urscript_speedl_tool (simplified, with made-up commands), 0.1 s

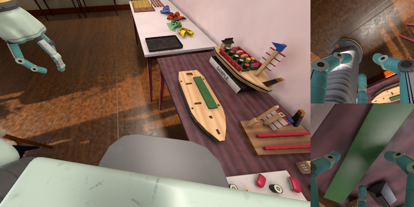R 784 550 -33, 2 100 1, -88 2 -48, 91, tips 0 -53 147, 46 27 147, -46 27 147. L -342 227 325, 1 100 0, -15 0 99, 46, tips 0 31 146, 26 -15 147, -27 -15 147. Base. Camera 587, 0 81 59, 100 0 0

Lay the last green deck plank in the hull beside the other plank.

right: speedl(in_tool([0.000, 0.000, 0.000, 0.00, 0.00, 0.00]), a=5)
right: rq_move(92)
right: set_thumb([0.000, 0.000, 0.000])
right: set_index([0.000, 0.000, 0.000])
right: set_middle([0.000, 0.000, 0.000])
left: speedl(in_tool([0.000, 0.000, 0.000, 0.00, 0.00, 0.00]), a=5)
left: rq_move(173)
left: set_thumb([0.000, 0.000, 0.000])
left: set_index([0.000, 0.000, 0.000])
left: set_middle([0.000, 0.000, 0.000])
set_base([0.000, 0.000, 0.00])
